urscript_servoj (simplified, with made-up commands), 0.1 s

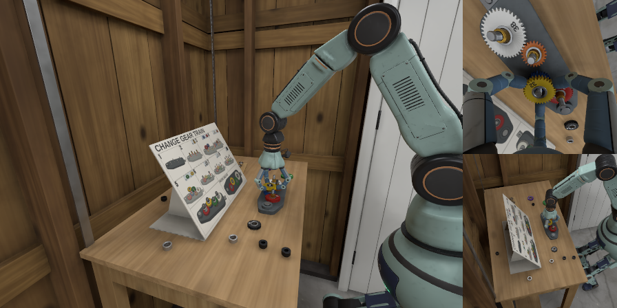R joints 17 13 115 4 41 -136, 393 -127 44, 1 -2 -100, -44 90 -2, 45, tips 0 -31 134, 26 14 134, -26 15 133. Torso joints 155. Base. Camera 274 620 404, 33 -90 -29, -94 -34 -2
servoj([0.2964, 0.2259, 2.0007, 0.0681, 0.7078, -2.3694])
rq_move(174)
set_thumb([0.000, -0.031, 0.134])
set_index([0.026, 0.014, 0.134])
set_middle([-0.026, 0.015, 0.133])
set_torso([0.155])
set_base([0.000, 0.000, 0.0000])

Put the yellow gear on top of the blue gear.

servoj([0.2958, 0.2347, 2.0050, 0.0690, 0.6931, -2.3696])
rq_move(201)
set_thumb([0.000, -0.021, 0.130])
set_index([0.016, 0.008, 0.129])
set_middle([-0.015, 0.008, 0.128])
